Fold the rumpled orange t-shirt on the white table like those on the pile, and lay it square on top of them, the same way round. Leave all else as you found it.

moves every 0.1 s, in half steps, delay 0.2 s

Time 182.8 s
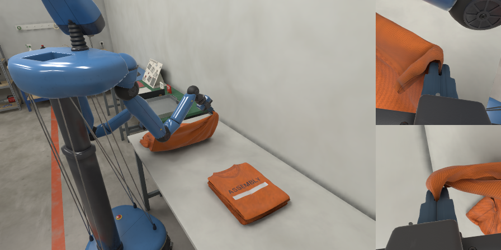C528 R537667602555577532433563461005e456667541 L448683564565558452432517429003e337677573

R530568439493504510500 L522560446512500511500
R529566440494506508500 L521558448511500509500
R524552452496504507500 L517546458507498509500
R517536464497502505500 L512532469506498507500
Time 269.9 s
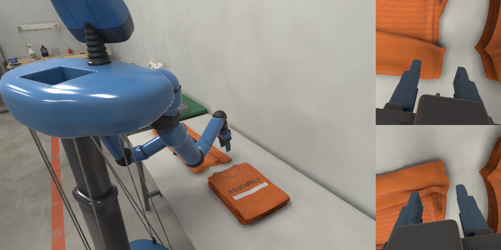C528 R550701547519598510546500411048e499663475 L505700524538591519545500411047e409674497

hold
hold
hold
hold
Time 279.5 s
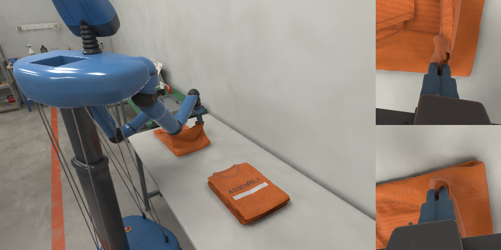C528 R515691616519598511545501411004e473656540 L468691589534593513545495411005e383673555

R493500490 L493500490
hold
L500500500
R501500498
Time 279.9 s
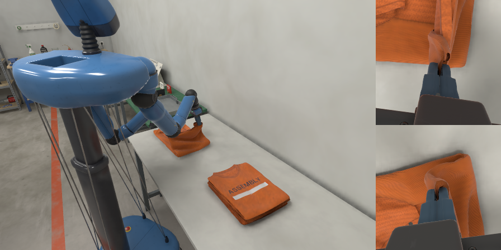C528 R513691611521598506545496411004e471658538 L465691584535593509545492411005e380675553

hold
hold
hold
B501501500
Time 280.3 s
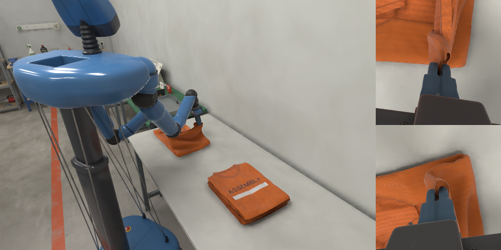C528 R513691611521598506545496411004e471658538 L466691584535593509545492411005e380675553

B504508500
B510518500
B517529500
R494500508498500499500 B523539500
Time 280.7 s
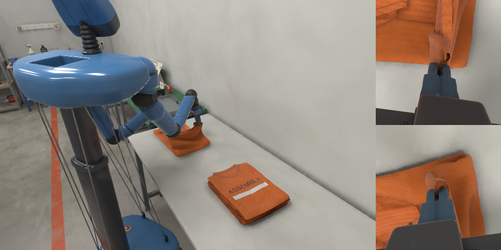C528 R512691612520598506545496411004e470658539 L465691586535593510545492411005e379675554

R495502510 B527547500
B529552500
B530553500
B530553500
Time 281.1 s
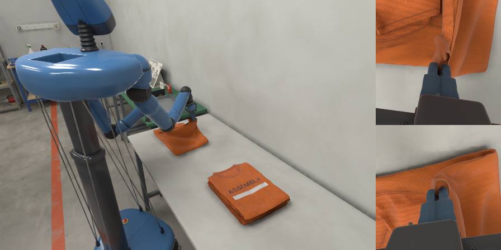C528 R502691632521598505545495411004e461658556 L455691605535593509545492411005e370674571

B529550500
B526545500
B522538500
B517529500
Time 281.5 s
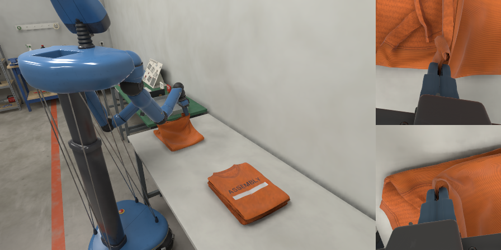C528 R490691655521598505545495411004e449658579 L442691629535593509545492411005e358674594

B511518500
B504508500
hold
hold
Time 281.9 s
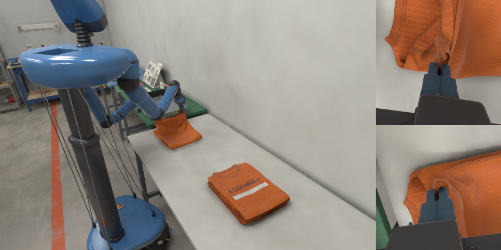C528 R483691668521598505545495411004e442658593 L436691641536593509545491411005e351675608

hold
hold
hold
hold
